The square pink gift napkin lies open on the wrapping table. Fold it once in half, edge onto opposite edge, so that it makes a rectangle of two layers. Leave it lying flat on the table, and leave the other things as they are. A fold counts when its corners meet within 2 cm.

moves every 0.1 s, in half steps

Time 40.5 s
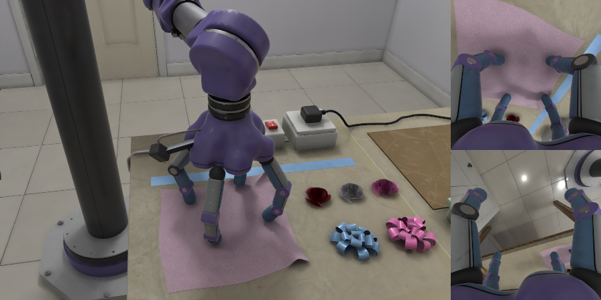C536 R406573325500600500584500555195t500390679i609500679m500609679r391500679 L500615372500600500404500529115t500568679i571501679m500433679r431500679

Lm500497500
hold
Lt500503500i505499501m500497500r492500500
hold
hold
hold
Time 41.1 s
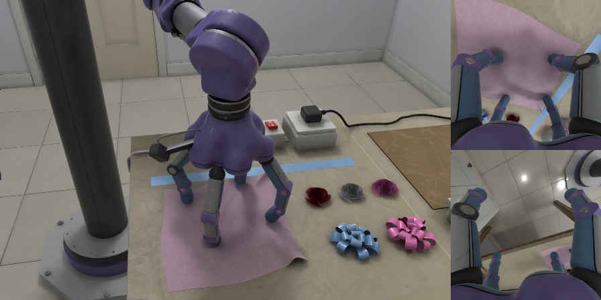C536 R406573325500600500584500555195t500390679i609500679m500609679r391500679 L500615371500600500404500529125t500573679i574500679m500428679r425500679

L500504500r496499500
L500504494r497499500
L499504486
L498504477i503500500r499499500
L496502473
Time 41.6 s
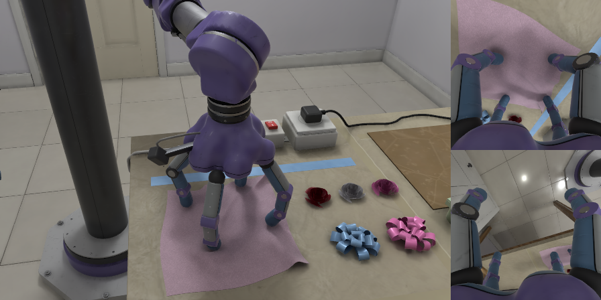C536 R406573325500600500584500555195t500390679i609500679m500609679r391500679 L500615369500600500404500529126t500573679i574500679m500427679r423500679

L496502473r501500500
L497502476
L497502482r501500500
L498504487r501500500
hold
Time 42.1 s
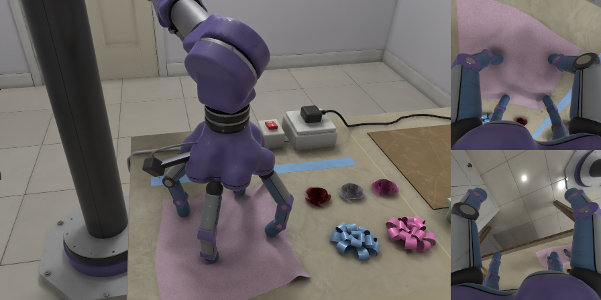C536 R406573325500600500584500555195t500390679i609500679m500609679r391500679 L499615364500600500404500529126t500573679i574500679m500427679r425500679

Lr502501501
Li502500500m500499500
hold
L498496499497496500500t500488500i489500500m500512500r512500500
L497488497496488499500i488500500
L496480492494482500500t500488500i488500500m500512500r512500500
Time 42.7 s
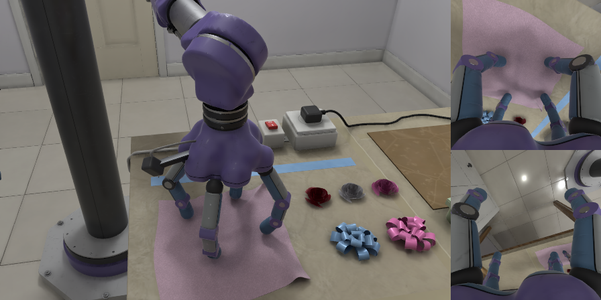C536 R406573325500600500584500555195t500390679i609500679m500609679r391500679 L499614363501600498403501524106t500563679i565500679m500437679r435500679

L495474485492478501500t500488500i488500500m500512500r512500500
L491472479490474502500t500488500i488500500m500512500r512500500
L486472473487470502500t500487500i488500500m500512500r513500500
L486472461486464504500t500487500i488500500m500512500r513500500
L481474455485458505500t500487500i488500500m500512500r513500500
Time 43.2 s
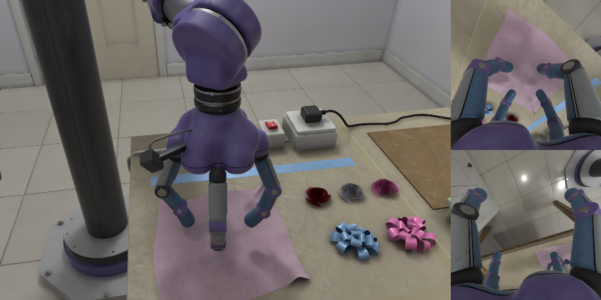C536 R406573325500600500584500555195t500390679i609500679m500609679r391500679 L495606355500599488400500495069t500543679i548500679m500454679r453500679

L479474448484456507500t500487500i488500500m500512500r513500500
L476476445482454506500t500494500i487500500m500512500r513500500
L475480442482454509500t500495500i493500500m500505500r506500500
L474484444481456510500i494500500m500505500r505500500
L479486448482458511500t500497499i497500499m500503499r504500499
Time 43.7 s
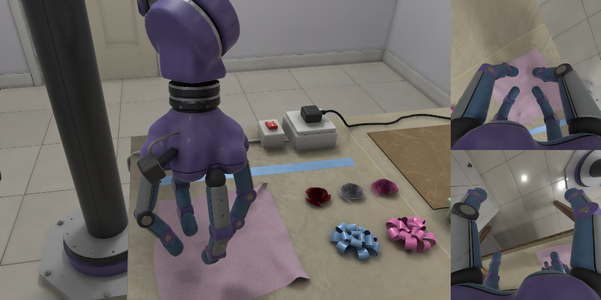C536 R407573325500600500584500555195t500390679i609500679m500609679r391500679 L489601339501596473411488455046t500532679i534500679m500466679r467500679

L479490453482462511500t500494498i492500497m500508497r509500497
L482496459487468510500t500500499i498500500m500502500r501500500
L483500465488474508500t500501501
L487502468488478508500t500503501
L491510479491482508500r498500500
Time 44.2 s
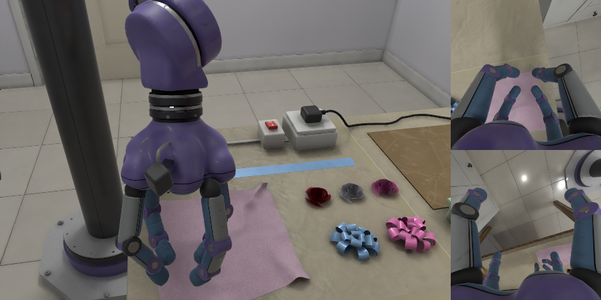C536 R406573325500600500584500555195t500390679i609500679m500609679r391500679 L485600329501593463428475436043t500532679i532500679m500469679r469500679

L495510488493488505500
hold
hold
L503500500500500500500
hold
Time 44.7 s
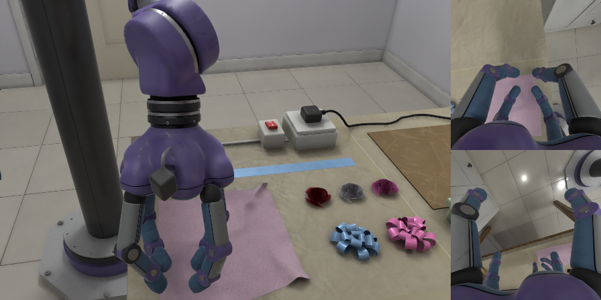C536 R406573325500600500584500555195t500390679i609500679m500609679r391500679 L484601328501592461431473433043t500532679i532500679m500469679r468500679

L500500500
L496502507503496503500
L492500522508490506500
L489498538512484510500
L484498550515478513500
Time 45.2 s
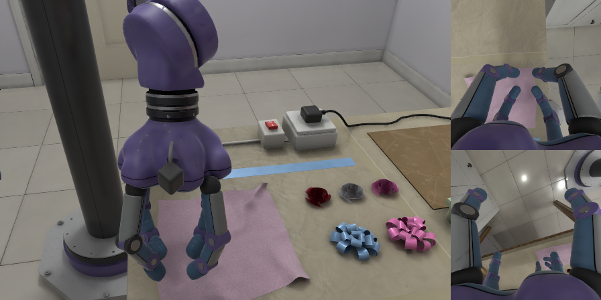C536 R406573325500600500584500555195t500390679i609500679m500609679r391500679 L483601334499594467438473426043t500532679i532500679m500469679r468500679

L482498561520472514500
L478498573525464516500
L474498583531460519500
L470500590534456518500
L472500592535456517500
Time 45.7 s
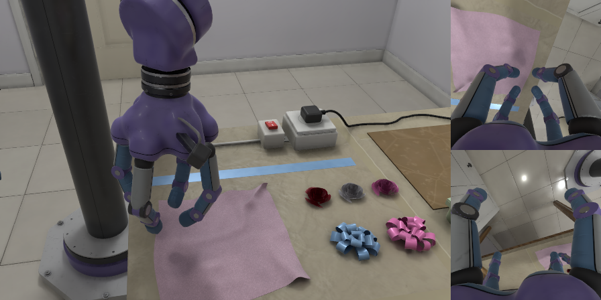C536 R406573325500600500584500555195t500390679i609500679m500609679r391500679 L476601356492599489472487405043t500532679i532500679m500469679r468500679

L470500588535456514500
L474502577533462510500
L477504567529468506500
L483506554525474505500
L488508542521478503500
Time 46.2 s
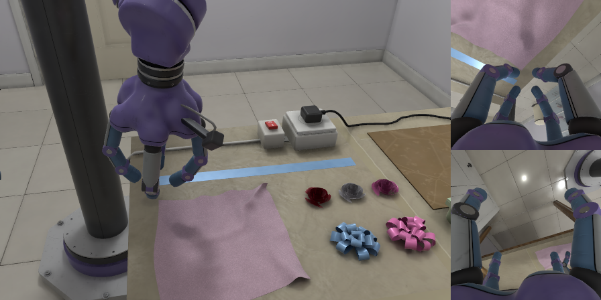C536 R406573325500600500584500555195t500390679i609500679m500609679r391500679 L470602375485599509503509400043t500532679i532500679m500469679r468500679

L492508528516486503500
L495504512509494502500
L500500503
hold
hold
